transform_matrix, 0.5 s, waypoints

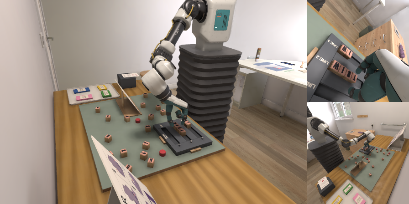R 466 -400 81, 22 2 -98, -8 100 0, 20, tips 15 22 124, 15 71 125, 7 45 70, -10 41 62, -21 40 55. Base. Camera 1138 -700 534, -86 25 -44, 27 96 2
matrix: -0.973 -0.075 0.219 0.466 -0.072 0.997 0.020 -0.400 -0.220 0.003 -0.975 0.081; gripper: 0.020; thumb: 0.015 0.022 0.124; index: 0.015 0.071 0.125; middle: 0.007 0.045 0.070; ring: -0.010 0.041 0.062; little: -0.021 0.040 0.055
base: 0.000 0.000 0.000

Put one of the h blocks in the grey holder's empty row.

matrix: -0.928 0.372 0.004 0.399 0.372 0.928 0.001 -0.512 -0.003 0.002 -1.000 0.078; gripper: 0.021; middle: 0.007 0.044 0.074; ring: -0.010 0.041 0.066; little: -0.021 0.038 0.059
